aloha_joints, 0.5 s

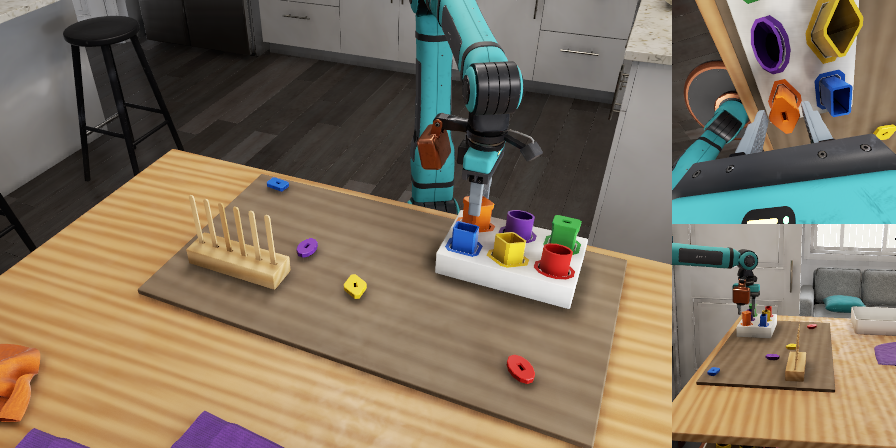R joints -41 -18 114 0 84 119, 372 270 985, 0 0 -100, 98 21 0, 48. Camera 1287 686 1652, -62 -52 -59, -62 78 -4
[-0.715, -0.312, 1.983, -0.002, 1.469, 2.071, 0.44]

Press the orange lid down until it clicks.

[-0.714, -0.313, 1.953, -0.002, 1.500, 2.069, 0.44]
